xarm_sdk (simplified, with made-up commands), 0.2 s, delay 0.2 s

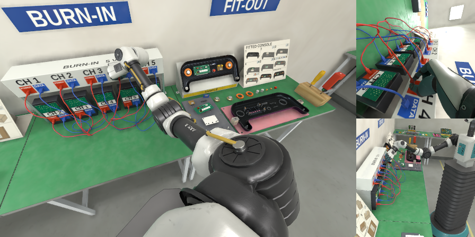R 725 -353 243, 63 -28 -72, 41 91 0, 0, tips 18 35 124, 17 56 126, 6 45 63, -10 43 56, -22 41 51. Base. Head -49 49. Camera 53 -62 688, 42 -50 -76, -75 -66 2
arm.set_servo_cartesian([724.7, -353.2, 242.6, 179.9, 43.8, 156.0])
arm.set_gripper_position(2)
arm.move_thumb(17.6, 35.4, 124.3)
arm.move_index(17.4, 56.0, 125.7)
arm.move_middle(6.4, 45.4, 62.5)
arm.move_ring(-10.0, 43.1, 56.2)
arm.move_little(-21.6, 41.3, 51.2)
base.move(0.0, 0.0, 0.0)
head.move(-48.8, 48.6)

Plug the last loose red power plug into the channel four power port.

arm.set_servo_cartesian([733.0, -362.7, 245.1, 180.1, 44.2, 157.1])
arm.set_gripper_position(0)
arm.move_thumb(16.5, 61.1, 113.4)
arm.move_index(21.1, 29.2, 112.8)
arm.move_middle(6.4, 45.4, 62.4)
arm.move_ring(-10.5, 42.9, 56.2)
arm.move_little(-21.3, 41.3, 51.3)
base.move(0.1, -0.1, 0.0)
